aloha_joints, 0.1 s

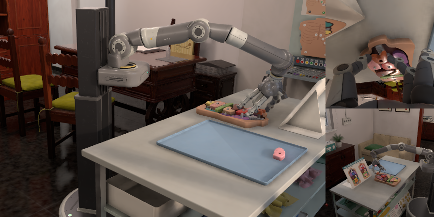R joints 4 70 2 42 -16 98 107, 761 31 900, -20 28 -94, -81 -58 0, 43, tips 0 -35 175, 30 115 166, 0 31 178, -30 118 163. Torso joints 784. Base. Camera 596 -1759 1450, -17 93 -31, 98 19 4
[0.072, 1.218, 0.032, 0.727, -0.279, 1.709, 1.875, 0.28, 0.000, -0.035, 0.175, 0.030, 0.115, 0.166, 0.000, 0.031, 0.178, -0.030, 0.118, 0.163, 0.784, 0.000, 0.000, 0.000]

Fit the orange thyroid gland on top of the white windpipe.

[0.072, 1.228, 0.032, 0.722, -0.276, 1.703, 1.876, 0.19, 0.000, -0.022, 0.172, 0.030, 0.116, 0.165, 0.000, 0.011, 0.172, -0.030, 0.118, 0.163, 0.784, 0.000, 0.000, 0.000]
